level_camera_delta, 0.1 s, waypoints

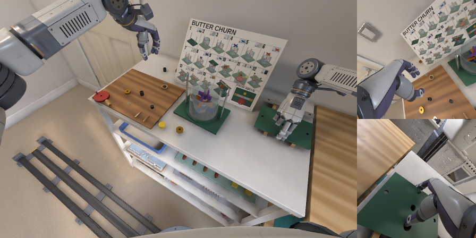R 414 503 366, 0 100 -1, -53 0 -85, 94, tips 15 -10 124, 23 100 126, 6 98 126, -10 40 61, -21 39 54. L -107 299 565, 0 100 0, -51 0 -86, 40, tips 15 -19 124, 24 -74 125, 6 -74 125, -10 -40 66, -21 -39 60. Base. Head -6 51. Camera 532, 0 77 64, 100 0 0

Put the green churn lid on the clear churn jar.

R500496500501502501485t501541502i499484502m500482499r500501496l500501497 L500500500499502500499t500500500i501500500m500500500r500500500l500500500 B500500500
